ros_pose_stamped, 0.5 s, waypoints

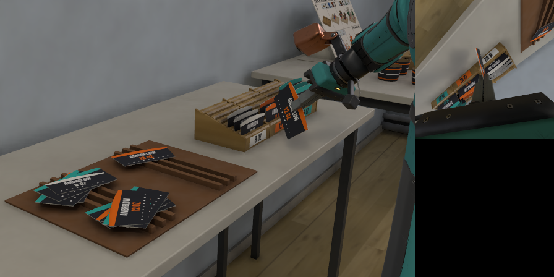R 409 -472 105, 73 -4 -69, 37 86 35, 0. Camera 16 602 430, 48 -81 -34, -86 -51 2
pose: {position: {x: 0.4091, y: -0.4720, z: 0.1048}, orientation: {x: 0.249, y: 0.884, z: 0.088, w: 0.386}}
gripper: {position: 0.0000}

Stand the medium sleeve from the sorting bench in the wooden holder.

pose: {position: {x: 0.4631, y: -0.5179, z: 0.1396}, orientation: {x: -0.115, y: 0.970, z: -0.034, w: 0.211}}
